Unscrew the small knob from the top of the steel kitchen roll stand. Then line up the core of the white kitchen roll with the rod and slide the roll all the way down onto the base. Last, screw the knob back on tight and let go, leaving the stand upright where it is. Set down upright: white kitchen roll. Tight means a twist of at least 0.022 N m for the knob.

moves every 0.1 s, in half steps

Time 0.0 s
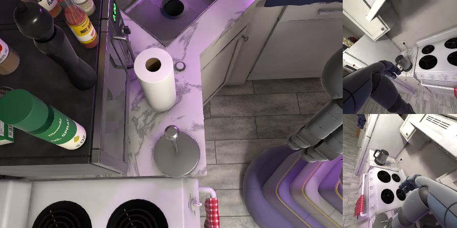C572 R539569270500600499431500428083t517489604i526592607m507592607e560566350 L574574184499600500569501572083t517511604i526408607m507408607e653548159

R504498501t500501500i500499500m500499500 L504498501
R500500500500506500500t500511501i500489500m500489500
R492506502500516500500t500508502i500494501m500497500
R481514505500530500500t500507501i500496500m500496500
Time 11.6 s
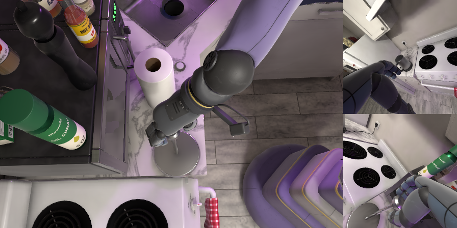C572 R493629280500600500404500471040t517512606i526568607m507568607e558551339 L574574184499600500569501572083t517511604i526408607m507408607e653548159

R502496500500572500500
R504496499499584502500e467502459
R504496499499594502500
R504494501500600502500e458490424
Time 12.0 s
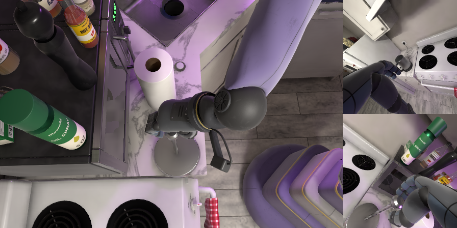C572 R493629280500600500402500522040t517512606i526568607m507568607e551551331 L574574184500600500569501572083t517511604i526408607m507408607e653548159

R504496501500602500500
R504496501500600502500
R503496503500600502500
R502496501500600502500
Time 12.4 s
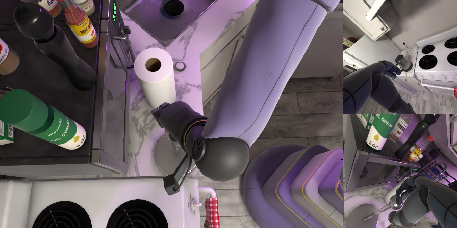C572 R493629280500600500452500588040t517512606i526568607m507568607e544550313 L574574184499600500569501572083t517511604i526408607m507408607e653548159

R504496501500600502500
R504496501500600502500
R504496501499600502500
R504498501499598502500
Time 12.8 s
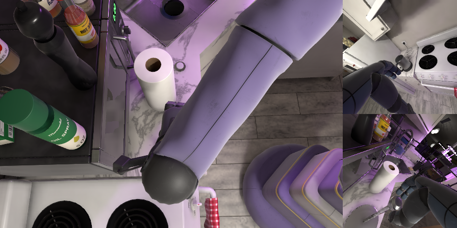C572 R493629279500600500525500597040t517512606i526568607m507568607e539554301 L574574184499600500569501572083t517511604i526408607m507408607e653548159

R505498503500598502500
R505498503500598500500
R504496501498592500500
R504496501500558502500
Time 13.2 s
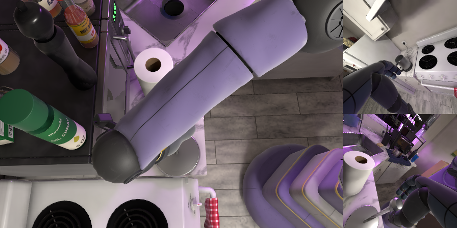C572 R493629279500600500582500557040t517512606i526568607m507568607e535561297 L574574184499600500569501572083t517511604i526408607m507408607e653548159

hold
R506496499500502500500
hold
hold
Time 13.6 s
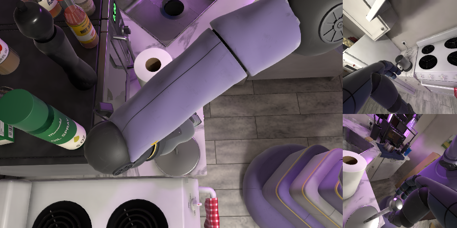C572 R493629279500600500587500549040t517512606i526568607m507568607e535562297 L574574184499600500569501572083t517511604i526408607m507408607e653548159

Rt500506500i500494500m500494500
Rt500502500i500499500m500499500
Rt500507499i500496499m500498499
R504498501500498500500t501511498i500495498m500498499
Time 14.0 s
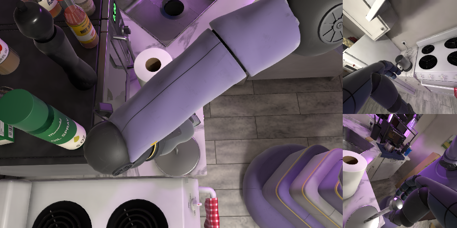C572 R493629279500600500587500549035t517515605i526565606m507565606e535562297 L574574184500600500569501572083t517511604i526408607m507408607e653548159

R505498503500496500500t501515497i500492498m500496499
R507496502500488500500t501513498
R506496500500452500500t501513498i500491499m500496500
R504496501500412500500i500491498
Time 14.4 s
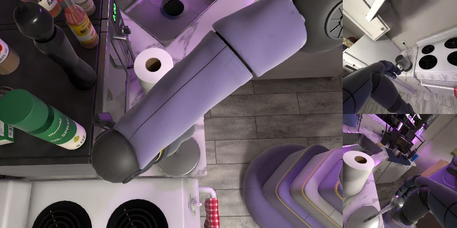C572 R493629279500600500572500569025t517521605i526561606m507561606e536560297 L574574184500600500569501572083t517511604i526408607m507408607e653548159

R504496501500390498500m500496500
R504496501500386498500t501513497
R502496501500386500500
R504496501502388500500
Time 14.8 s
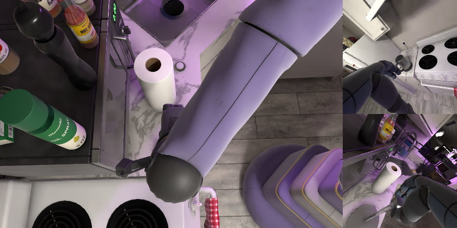C572 R493629279499600500498500600024t517520605i526560606m507560606e540552303 L574574184500600500569501572083t517511604i526408607m507408607e653548159

R504496501501388498500
R504496501500388498500
R504496501500386500500t500515496i500491497m500495499
R504496499500386500500
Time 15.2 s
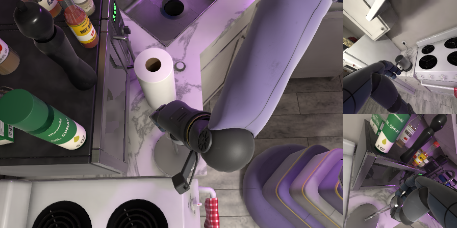C572 R493629280500600500425500566024t517521605i526560606m507560606e546549318 L574574184500600500569501572083t517511604i526408607m507408607e653548159

R504496499500386498500
R504496499500390500500
R506496499500400500500
R506498499502408500500
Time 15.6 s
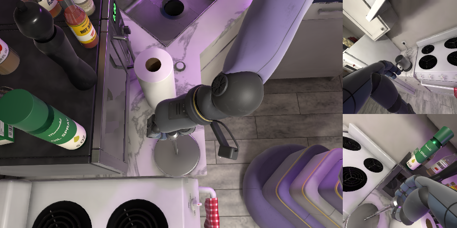C572 R493629280500600500400500495024t516521605i526560606m507560606e554553337 L574574184500600500569501572083t517511604i526408607m507408607e653548159

R506498499502420500500e522486515
R506498499500436498500t502514497
R504498499500446498500
R502498501500452500500e501528522
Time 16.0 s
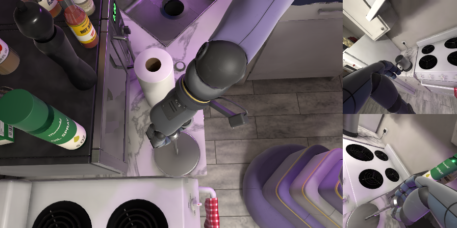C572 R493629279500600500411500454024t516521605i526560606m507560606e558551340 L574574184499600500569501572083t517511604i526408607m507408607e653548159

R502498501500454500500e498560540
R504498499500466500500
R506498499500482500500
hold
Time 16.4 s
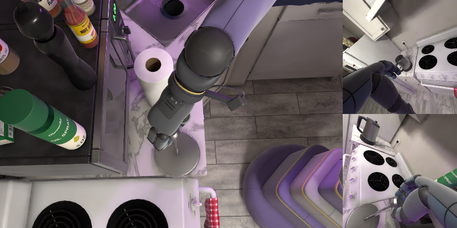C572 R492628280500600499425499434024t516521605i526560606m507560606e558559346 L574574184500600500569501572083t517511604i526408607m507408607e653548159

Rt503514496
Rt503513497i500492498m500496499
Rt501506499i500496499m500498500
R504498499502502500500t500499500i500501500m500501500
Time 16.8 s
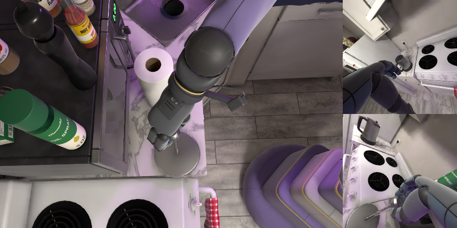C572 R492628280500600500425500434024t516521605i526560606m507560606e558559346 L574574184499600500569501572083t517511604i526408607m507408607e653548159

Rt500497500i500503500m500503500
R506498499500502500500t500496500i500505500m500505500
R506498499500502500500t501493500i500507500m500507500
R502496501500504502500i500504500m500507500
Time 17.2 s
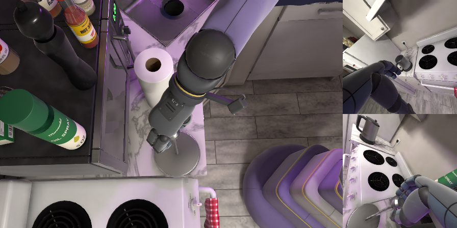C572 R493629279500600500424500435036t516515606i526567606m507567606e558559345 L574574184500600500569501572083t517511604i526408607m507408607e653548159

R503496503500518502500m500503500
R505496503500536500500e499470480
R506496499500548500500e495478481
R504496499500552500500
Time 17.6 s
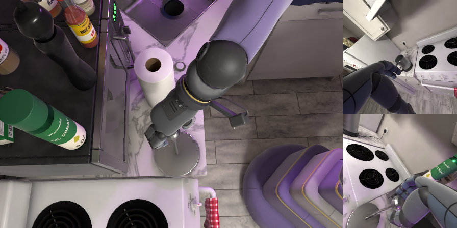C572 R493629279500600500409500458040t516512606i526568606m507568606e558554342 L574574184499600500569501572083t517511604i526408607m507408607e653548159

R502496500500556502500
R502496500499568502500
R504496499499578502500e470510472
R504496501498590500500e462504454
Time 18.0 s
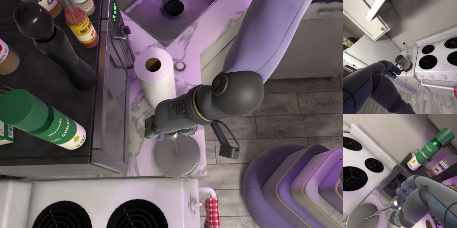C572 R493629280500600500400500501040t516512606i526568606m507568606e554554338 L574574184500600500569501572083t517511604i526408607m507408607e653548159

R504496501500602500500
R504496501500610502500e454486413
R504496501500612502500
R504496501500612502500
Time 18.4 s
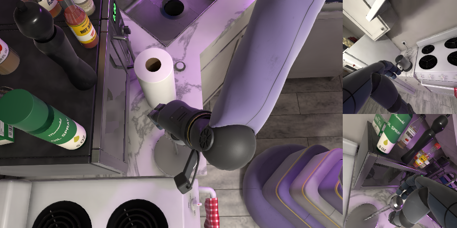C572 R493629280500600500430500572040t516512606i526568606m507568606e545552321 L574574184500600500569501572083t517511604i526408607m507408607e653548159

R504498501500612502500
R504498501500612502500
R505496503499612502500
R505496503499610502500
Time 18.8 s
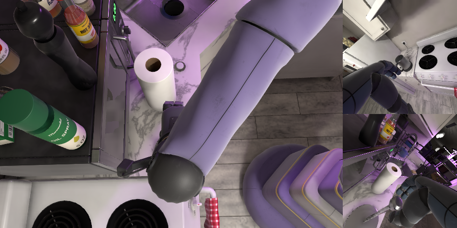C572 R493629280500600500517500599040t516512606i526568606m507568606e539554305 L574574184499600500569501572083t517511604i526408607m507408607e653548159

R504496501500610502500
R506496500500610502500
R506498500500610502500
R505498503500582500500
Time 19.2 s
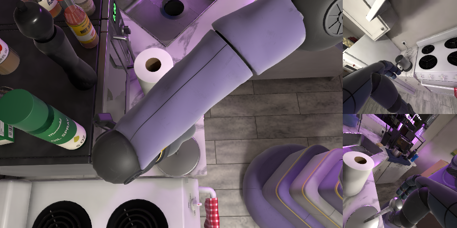C572 R493629279500600501583500556040t516512606i526568606m507568606e535561298 L574574184499600500569501572083t517511604i526408607m507408607e653548159

R504496501500538500500
hold
hold
Rt500502500m500499500
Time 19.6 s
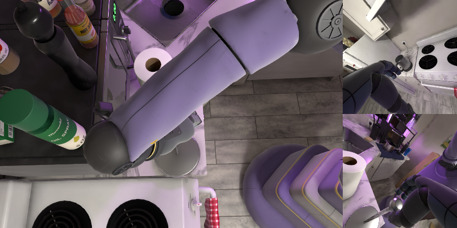C572 R493629279500600500587500548040t516512605i526568606m507568606e535562298 L574574184499600500569501572083t517511604i526408607m507408607e653548159

Rt500506500i500490500m500490500
R502498501498498500500
Rt500501500i500499500m500500501
R507496502500498500500t501504500i500503500m500504500
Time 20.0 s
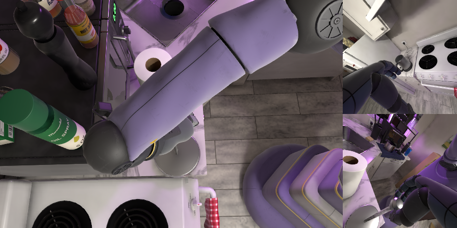C572 R493629279500600500587500549031t516515606i526562606m507562606e535562298 L574574184500600500569501572083t517511604i526408607m507408607e653548159

R507496502502496500500t501509499i500500499m500503500
R504498501500488500500t502515497i500493498m500498499
R504498501500452500500
R504496501500412500500t501515497i500491498m500495500
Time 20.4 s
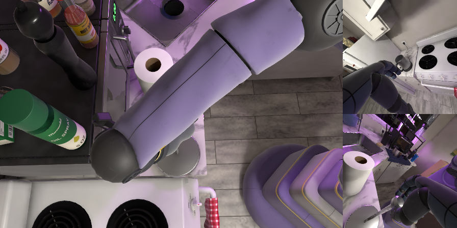C572 R493629279500600500572500569025t517521605i526561606m507561606e535561298 L574574184500600500569501572083t517511604i526408607m507408607e653548159

R504496501500392500500i500491498
R504496501500388498500m500496499
R505496503501386498500m500496499e519474543
R505496503501386498500
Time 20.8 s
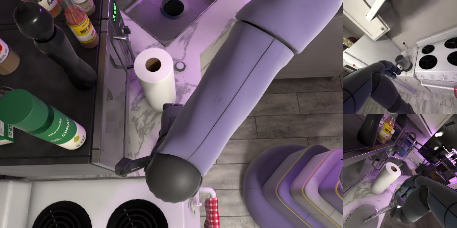C572 R493629280500600500509500600024t517521605i526560606m507560606e539553304 L574574184499600500569501572083t517511604i526408607m507408607e653548159

R504496501500386498500
R504496501500388500500
R504496501500388500500
R504496501500388498500
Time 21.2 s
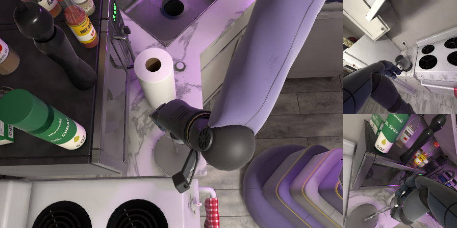C572 R493628280500600500425500566024t517521605i526560606m507560606e545552321 L574574184500600500569501572083t517511604i526408607m507408607e653548159

R504498499500388498500
R504498499500390500500
R504498501500400500500e541506558
R504498501502408500500
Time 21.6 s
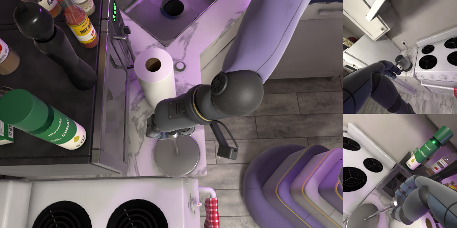C572 R493628280500600500400500496024t517521605i526561606m507561606e554556339 L574574184500600500569501572083t517511604i526408607m507408607e653548159

R504498501502418500500e527482516
R504498501500432500500
R503498503500442500500
R503498503500448500500e501530522
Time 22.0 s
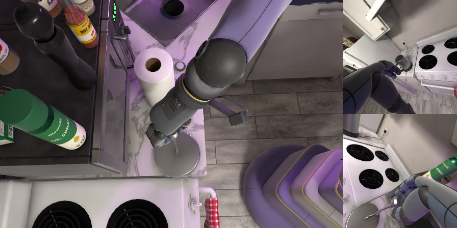C572 R493628280500600500412500453024t517521605i526561606m507561606e559554342 L574574184500600500569501572083t517511604i526408607m507408607e653548159

R502498501500452500500e496558534
R502498501500470500500
R502498501500488500500
hold
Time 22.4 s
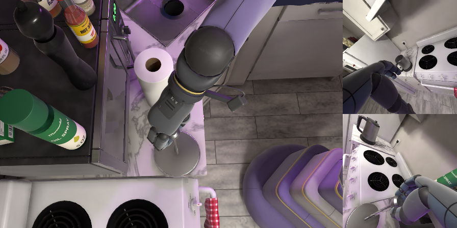C572 R492628280500600500425500434024t517521605i526561606m507561606e558561347 L574574184499600500569501572083t517511604i526408607m507408607e653548159

hold
Rt500510498i500493498m500497499
Rt500503500i500498500m500499500
R502498501500502500500t500499500i500501500m500501500
Rt500497500i500503500m500503500
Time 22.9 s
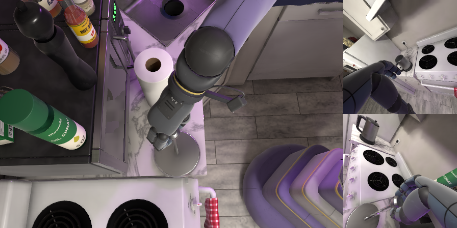C572 R492628280500600500424500435027t517520606i526562606m507562606e558561347 L574574184500600500569501572083t517511604i526408607m507408607e653548159

R504498501500502500500t500495500i500505500m500505500
R504498501500508500500t500492500i500508500m500507500
R504496501500524502500t500494500m500504500
R506494499500542502500i500502500e498476484
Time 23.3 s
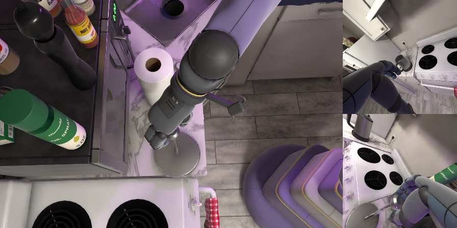C572 R492628280500600500417500445040t517513606i526568606m507568606e559559345 L574574184500600500569501572083t517511604i526408607m507408607e653548159

R505496497500552500500t500499500
R503496497500554500500
R502496500500564500500
R504496501499576502500
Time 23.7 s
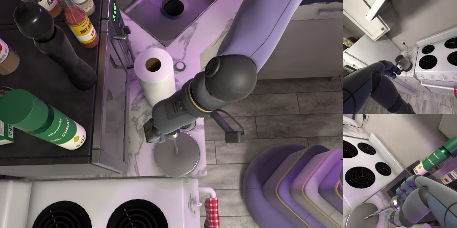C572 R492628280501600501401501486040t517512606i526568606m507568606e556557342 L574574184499600500569501572083t517511604i526408607m507408607e653548159

R504496501499582502500
R504496499499588502500e458512457
R504496501500592500500
R504496501500598500500
